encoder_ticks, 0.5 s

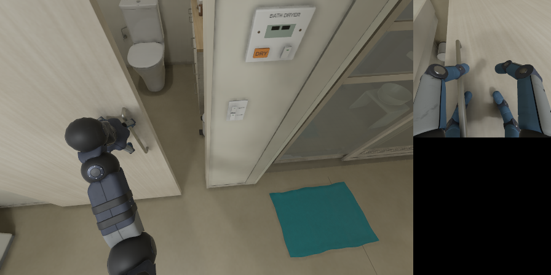R joints -36 47 83 2 -95 -25, 520 380 1014, 47 35 -81, 37 76 54, 70, tips 0 -43 147, 43 0 146, 0 43 146, -43 1 147. Torso joints 590. Base. Camera 268 15 1506, 53 12 -84, 22 -98 0
1634,2584,2995,2070,970,1768,70,0,-43,147,43,0,146,0,43,146,-43,1,147,590,0,0,2048

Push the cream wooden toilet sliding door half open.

1519,2662,2813,2077,1089,1893,70,0,-43,147,43,0,146,0,43,146,-36,0,146,590,0,0,2048
